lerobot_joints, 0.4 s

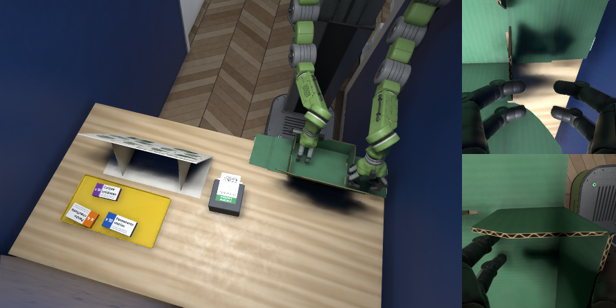R joints -17 1 38 63 47 -125 -117, 498 -54 17, -1 6 -100, -100 3 1, 99, tips 18 -58 145, 18 57 146, -18 56 146, -18 -56 147. L joints -8 12 47 43 21 -108 -49, 640 173 92, 25 20 -95, -2 98 20, 32, tips 19 24 130, 18 -23 130, -18 -24 131, -18 24 130. Torso joints 716. Base. Camera 1112 -249 1101, -42 -9 -90, -24 97 2
{"right_j1.pos": -16.9, "right_j2.pos": 0.7, "right_j3.pos": 37.7, "right_j4.pos": 62.6, "right_j5.pos": 47.5, "right_j6.pos": -125.1, "right_j7.pos": -116.8, "right_grip.pos": 79, "right_thumb_x.pos": 18.5, "right_thumb_y.pos": -58.3, "right_thumb_z.pos": 145.3, "right_index_x.pos": 18.4, "right_index_y.pos": 57.0, "right_index_z.pos": 146.2, "right_middle_x.pos": -18.4, "right_middle_y.pos": 56.3, "right_middle_z.pos": 146.2, "right_ring_x.pos": -18.4, "right_ring_y.pos": -55.9, "right_ring_z.pos": 146.6, "left_j1.pos": -8.4, "left_j2.pos": 12.4, "left_j3.pos": 46.8, "left_j4.pos": 42.6, "left_j5.pos": 21.3, "left_j6.pos": -108.3, "left_j7.pos": -48.5, "left_grip.pos": 25, "left_thumb_x.pos": 18.6, "left_thumb_y.pos": 24.2, "left_thumb_z.pos": 130.3, "left_index_x.pos": 18.4, "left_index_y.pos": -23.5, "left_index_z.pos": 130.3, "left_middle_x.pos": -18.4, "left_middle_y.pos": -23.8, "left_middle_z.pos": 130.6, "left_ring_x.pos": -18.4, "left_ring_y.pos": 23.7, "left_ring_z.pos": 130.4, "t1.pos": 716.3, "forward.pos": 0.0, "left.pos": 0.0, "turn_left.pos": 0.0}

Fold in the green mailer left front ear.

{"right_j1.pos": -16.1, "right_j2.pos": 3.1, "right_j3.pos": 36.0, "right_j4.pos": 58.9, "right_j5.pos": 49.3, "right_j6.pos": -125.4, "right_j7.pos": -117.3, "right_grip.pos": 77, "right_thumb_x.pos": 18.1, "right_thumb_y.pos": -57.6, "right_thumb_z.pos": 147.0, "right_index_x.pos": 18.4, "right_index_y.pos": 56.0, "right_index_z.pos": 146.4, "right_middle_x.pos": -18.4, "right_middle_y.pos": 55.9, "right_middle_z.pos": 146.3, "right_ring_x.pos": -18.4, "right_ring_y.pos": -55.7, "right_ring_z.pos": 146.8, "left_j1.pos": -9.0, "left_j2.pos": 1.9, "left_j3.pos": 51.7, "left_j4.pos": 48.9, "left_j5.pos": 22.0, "left_j6.pos": -110.0, "left_j7.pos": -47.3, "left_grip.pos": 25, "left_thumb_x.pos": 18.5, "left_thumb_y.pos": 24.1, "left_thumb_z.pos": 130.2, "left_index_x.pos": 18.4, "left_index_y.pos": -24.1, "left_index_z.pos": 130.8, "left_middle_x.pos": -18.4, "left_middle_y.pos": -23.9, "left_middle_z.pos": 130.8, "left_ring_x.pos": -18.4, "left_ring_y.pos": 23.9, "left_ring_z.pos": 130.7, "t1.pos": 715.5, "forward.pos": 0.0, "left.pos": 0.0, "turn_left.pos": 0.0}
